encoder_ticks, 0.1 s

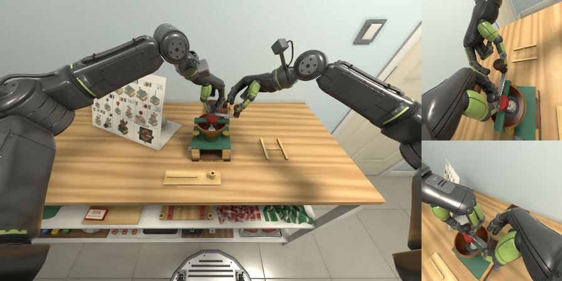R joints 90 46 -75 92 105 -54 37, 540 -81 226, -22 60 -77, 94 34 0, 37, tips 15 21 124, 24 73 125, 6 73 126, -10 41 66, -22 39 59. L joints 100 24 -81 85 94 -68 8, 531 -5 215, -1 1 -100, -57 82 1, 13, tips 17 -34 123, 23 -61 124, 7 -64 125, -10 -40 61, -21 -39 55. Torso joints 407. Base. Head 0 46. Camera 105 0 498, 70 0 -72, 0 -100 0
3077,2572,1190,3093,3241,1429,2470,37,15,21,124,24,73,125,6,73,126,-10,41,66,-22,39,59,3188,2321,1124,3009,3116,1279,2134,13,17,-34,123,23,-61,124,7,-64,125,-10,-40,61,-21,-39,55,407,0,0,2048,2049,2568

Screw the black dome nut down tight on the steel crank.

3075,2572,1189,3093,3240,1431,2469,36,15,21,125,24,73,125,6,72,126,-10,41,66,-21,39,59,3126,2275,1217,2876,3235,1181,1764,0,17,-58,113,21,-50,120,5,-51,120,-10,-40,59,-21,-40,53,409,0,0,2048,2050,2568
